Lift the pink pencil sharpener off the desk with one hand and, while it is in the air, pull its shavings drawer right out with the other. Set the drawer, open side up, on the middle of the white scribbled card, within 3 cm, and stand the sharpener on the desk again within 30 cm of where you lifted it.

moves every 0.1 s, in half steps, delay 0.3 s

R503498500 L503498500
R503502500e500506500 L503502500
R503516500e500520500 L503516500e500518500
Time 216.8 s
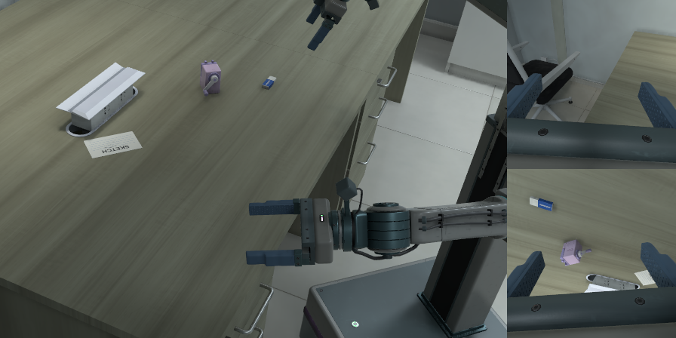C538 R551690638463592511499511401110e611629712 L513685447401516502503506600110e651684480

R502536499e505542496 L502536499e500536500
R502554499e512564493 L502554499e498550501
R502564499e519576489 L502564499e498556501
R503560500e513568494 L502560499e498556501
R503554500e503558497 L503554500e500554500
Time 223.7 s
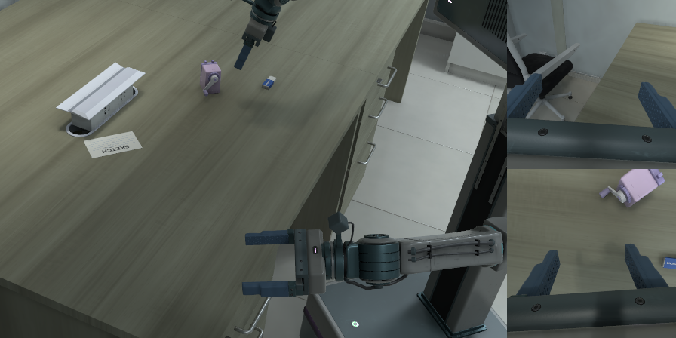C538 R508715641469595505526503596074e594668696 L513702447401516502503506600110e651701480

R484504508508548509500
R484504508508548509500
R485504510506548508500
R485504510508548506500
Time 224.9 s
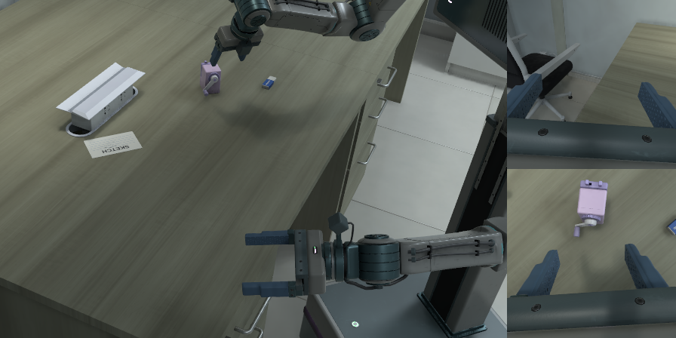C538 R499718646478588542589501545074e588691664 L513702447401516502503506600110e651701480

hold
R498502504
hold
hold
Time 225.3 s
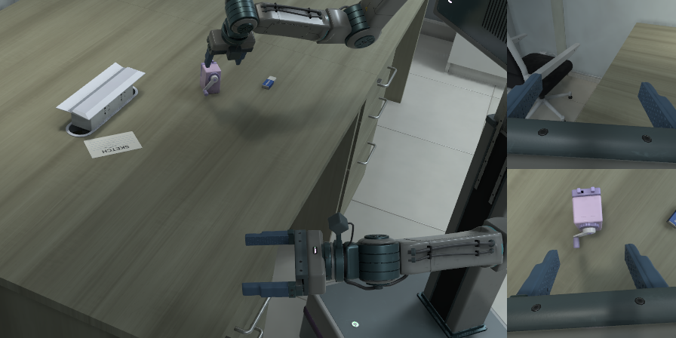C538 R496722648483587547594500534074e585692661 L513702447401516502503506600110e651701480

hold
hold
R504496499
R504494499
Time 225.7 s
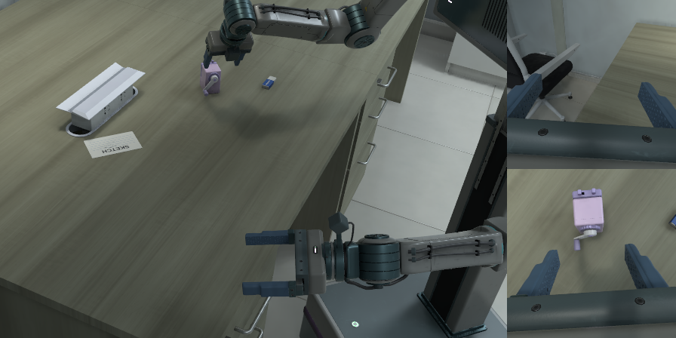C538 R496722648483587547594500534074e585692661 L513702447401516502503506600110e651701480

hold
hold
hold
R496514511
R491534523
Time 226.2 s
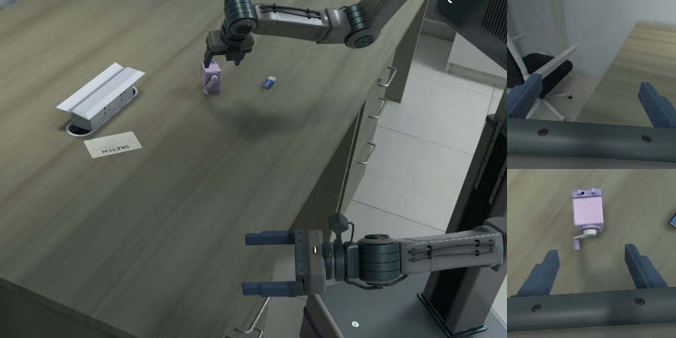C538 R496722648483587547594500534074e585692661 L513702447401516502503506600110e651701480

R485556538
R481570547
R481576549
R484576547
R488566539
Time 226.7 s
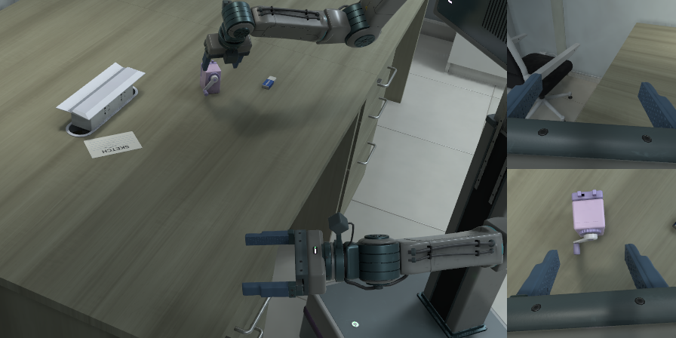C538 R494728652483587547594500534074e586691663 L513702447401516502503506600110e651701480

R491554530
R494540521
R496528517
R498516510
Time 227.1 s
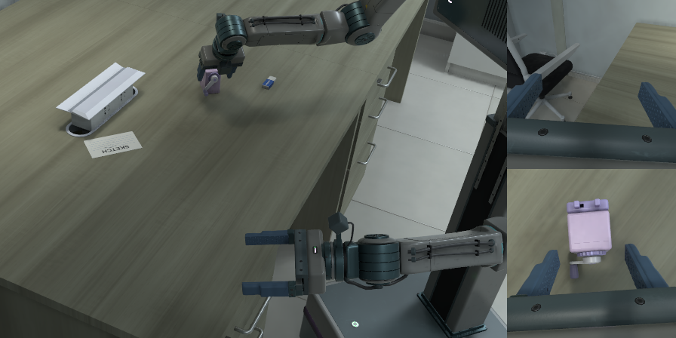C538 R491740659483587547594500534074e586691664 L513702447401516502503506600110e651701480

hold
hold
R502496499500502500460
R502496499500502500460
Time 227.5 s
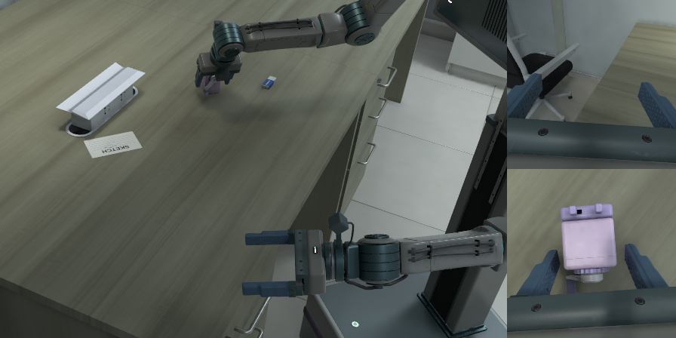C538 R490746663483587547594500534074e586691663 L513702447401516502503506600110e651701480

R503496500500500500460
hold
R503496500500500500460
R502496499498500501460
